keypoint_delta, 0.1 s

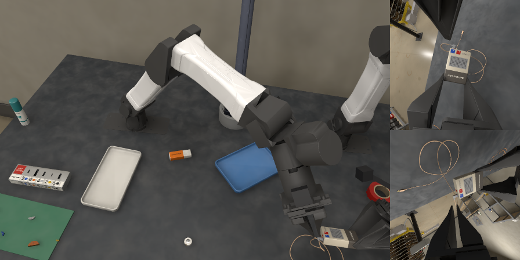R 236 617 288, 33 65 -68, 91 -41 5, 8. L 325 643 285, -56 74 -38, 18 56 81, 45. Camera 757, 0 75 67, 100 0 0

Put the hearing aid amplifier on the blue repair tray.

R485499496495501500495501499 L500500500499494491502505508
